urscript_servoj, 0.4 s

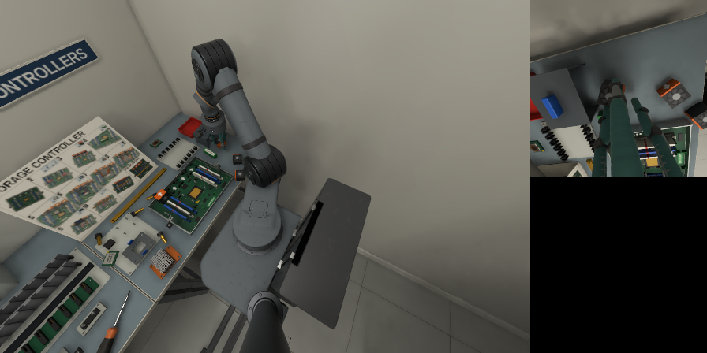R joints 69 -45 38 110 -13 27 35, 479 -321 45, 12 -10 -99, -87 -49 -5, 54. Torso joints 792. Base. Camera -27 109 752, 25 -44 -86, -87 -49 0
servoj([1.1964, -0.7794, 0.6635, 1.9211, -0.2278, 0.4751, 0.6158])
rq_move(148)
set_torso([0.792])
set_base([0.000, 0.000, 0.0000])

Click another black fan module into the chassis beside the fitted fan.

servoj([1.0242, -0.7433, 0.6330, 1.8618, -0.6679, 0.8244, 0.5147])
rq_move(162)
